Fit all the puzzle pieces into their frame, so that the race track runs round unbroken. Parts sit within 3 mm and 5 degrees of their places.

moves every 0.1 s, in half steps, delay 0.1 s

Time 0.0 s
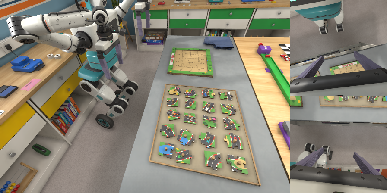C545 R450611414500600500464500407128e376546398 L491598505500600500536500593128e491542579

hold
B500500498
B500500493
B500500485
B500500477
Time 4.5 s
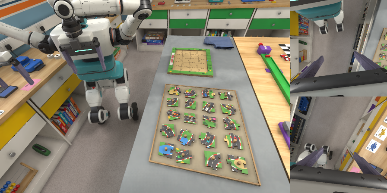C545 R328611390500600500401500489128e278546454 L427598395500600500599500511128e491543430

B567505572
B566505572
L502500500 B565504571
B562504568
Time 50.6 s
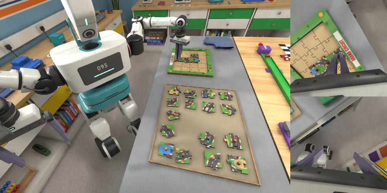C545 R407611304500600500419500441128e337546331 L550652499500600499423500564010e480591523

L500502500500500500500
hold
hold
hold
L500492502
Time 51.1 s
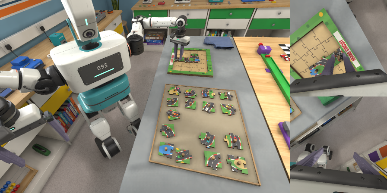C545 R407611305500600500419500441128e337546331 L550653498500600499423500564032e480592523

L500480502
L501472492502496498500
L499472478502488500500e512496500
L498476457500476500500
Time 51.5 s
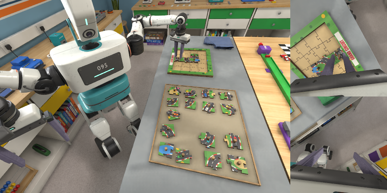C545 R407611305500600500419500441128e337546331 L550648497500600500421500562032e480590523

L497480433500462500500
L494486412500452500500
L492490398498444500500
L489494389498438500500e560486490
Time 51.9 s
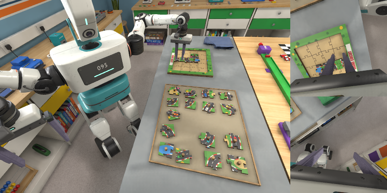C545 R407611304500600500419500441128e337546331 L549644481500600501406500535032e486588522

L487498389498436500500e571488483
L485500389498434500500e580492478
L481500388498434502500
L481502388498436502500
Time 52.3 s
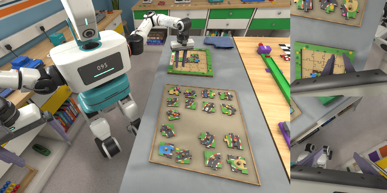C545 R407611305500600500419500441128e337546331 L546643456501600501401501486032e502585519

L479502390498436500500
L474500392498436500500
L470500393498436500500
L467502401500440500500
